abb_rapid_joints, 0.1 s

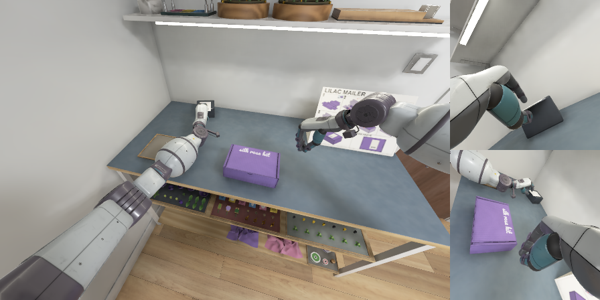R joints 86 72 -68 111 82 -52 -2, 674 -323 985, 0 0 -100, 77 63 0, 0, tips 21 52 153, 30 66 155, 5 64 154. L joints 70 14 -48 53 -73 -32 114, 1077 131 904, 87 6 -49, -49 -3 -87, 11, tips 21 -36 153, 23 -80 155, 9 -54 93. Torso joints 481. Base. Head 0 45. Camera 196 0 1447, 71 0 -71, 0 -100 0
T_ROB_R: MoveAbsJ [86.2,71.7,-68.4,111.1,82.1,-52.4,-1.9], vmax, fine, tool0;
T_ROB_R: g_MoveTo 0.0;
T_ROB_R: Set_thumb [20.7,51.6,152.7];
T_ROB_R: Set_index [30.4,66.1,154.7];
T_ROB_R: Set_middle [5.5,64.5,153.9];
T_ROB_L: MoveAbsJ [70.2,14.0,-47.9,52.8,-72.9,-32.0,113.7], vmax, fine, tool0;
T_ROB_L: g_MoveTo 11.0;
T_ROB_L: Set_thumb [21.4,-35.8,152.8];
T_ROB_L: Set_index [23.2,-80.4,154.5];
T_ROB_L: Set_middle [8.6,-54.1,92.7];
Set_torso [480.9];
Set_base [0.0,0.0,0.0];
Set_head [0.1,44.9];

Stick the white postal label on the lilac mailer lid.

T_ROB_R: Set_thumb [21.7,53.7,152.3];
T_ROB_R: Set_index [29.8,63.7,153.7];
T_ROB_R: Set_middle [5.4,64.2,154.2];
T_ROB_L: MoveAbsJ [73.3,11.7,-49.2,45.5,-77.3,-31.1,120.0], vmax, fine, tool0;
T_ROB_L: g_MoveTo 13.6;
T_ROB_L: Set_thumb [21.0,-33.8,153.2];
T_ROB_L: Set_index [22.8,-82.4,155.1];
T_ROB_L: Set_middle [8.6,-54.1,93.0];
Set_head [0.0,44.9];
